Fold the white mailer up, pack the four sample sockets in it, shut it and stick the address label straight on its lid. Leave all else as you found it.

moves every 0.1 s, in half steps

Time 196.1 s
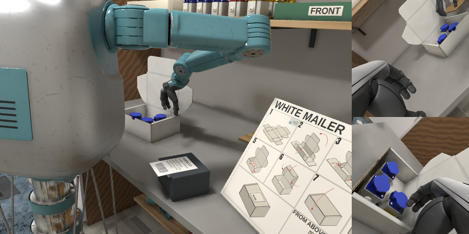C520 R495593517509599510450496586056t515511624i521582625m504582625e547519441 L367580539514598510419517444035t515478624i521428625m504428625e285509484

R560488419483536501500
R572488430486536498500
R591490450490536496500
R604494475497532494500e490500431
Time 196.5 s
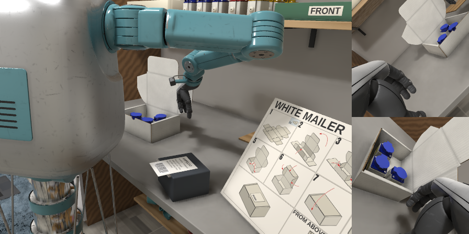C520 R510590503511599498474505596056t515511624i521582625m504582625e547517422 L366580539514598510419517444035t515478624i521428625m504428625e285509484

R612500496501528493500e491504451
R614502509504526493500e490506469
R615500513505526491500
R615500513505526491500
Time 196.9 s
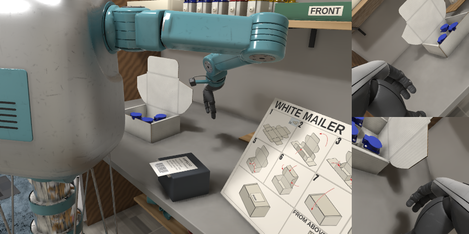C520 R534590503515599498494503600056t515511624i521582625m504582625e546518414 L367580539514598510419517444035t515478624i521428625m504428625e285509484

R615502513505524491500
R615500513507524490500
R615500513507524490500
R615500513507524490500
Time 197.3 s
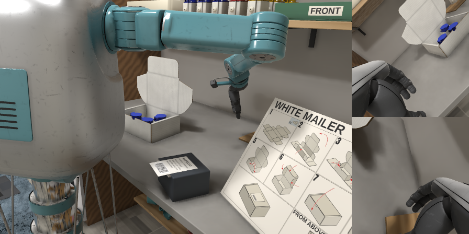C520 R558590506521598499511499599056t515511624i521582625m504582625e546517415 L366580539514599510419517444035t515478624i521428625m504428625e285509484

R614500514505526491500
R614500514505526491500
R614500514507524490500
R615500513507524490500
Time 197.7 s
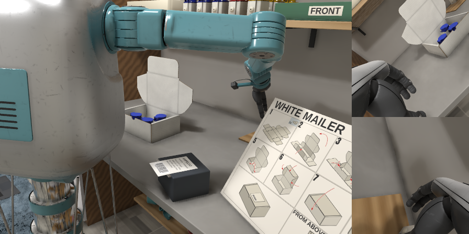C520 R582591509526596498529494596056t515511624i521582625m504582625e547517422 L366580539514599510419517444035t515478624i521428625m504428625e285509484

R615500513507526490500
R615502513505526491500
R614502514505524491500e499504575
R590500511505520491500
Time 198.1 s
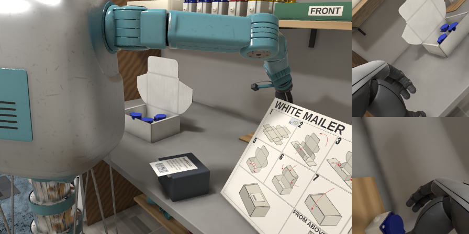C520 R606591511531595496545489589056t515511624i521582625m504582625e548518435 L366580539514599510419517444035t515478624i521428625m504428625e285509484

R547496508
hold
hold
hold
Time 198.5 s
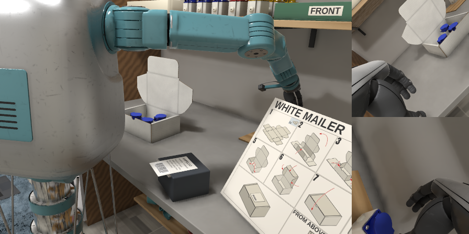C520 R612591512533594496549486586056t515511624i521582625m504582625e547518439 L366580539514599510419517444035t515478624i521428625m504428625e285509484

hold
hold
R499532499502504504500t500496500i500504500m500504500
R499564499505506510500
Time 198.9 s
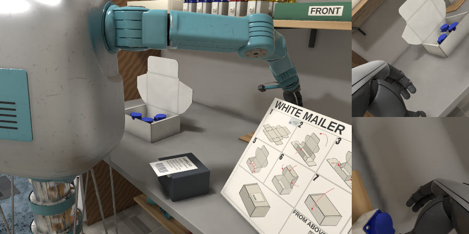C520 R612593512532595496550486586058t515511624i521583625m504583625e547519440 L366580539514598510419517444035t515478624i521428625m504428625e285509484

R499574499505506507500
R500562500
R499554499
R500548500
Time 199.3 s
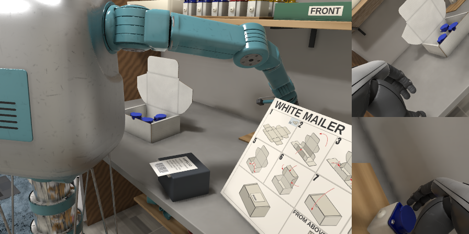C520 R612606512529596498552486584063t515508624i521586625m504586625e545525447 L366580539514599510419517444035t515478624i521428625m504428625e285509484

R500532500
hold
R501500499
hold
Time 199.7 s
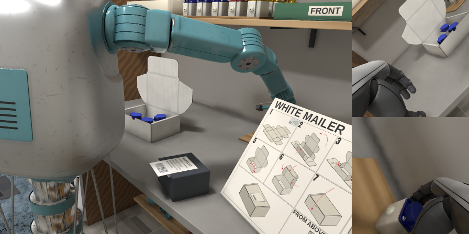C520 R612610512530596498552486584064t515508624i521586625m504586625e544528449 L366580539514599510419517444035t515478624i521428625m504428625e285509484

hold
Rt500506500i500495500m500495500
hold
Ri500495500m500495500
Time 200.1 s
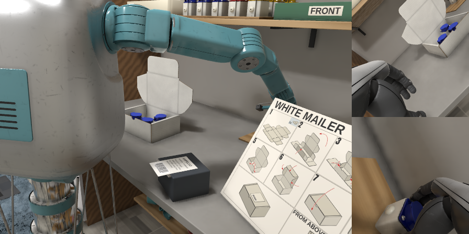C520 R612610512530595498552486584055t515512624i521581625m504582626e544528449 L366580539514599510419517444035t515478624i521428625m504428625e285509484

Rt500504500i500495500m500495500
Rt500504500i500495500m500495500
Rt500499500i500495500m500498500
Rt500505499m500498499
Rt501518497i499491498m501495498
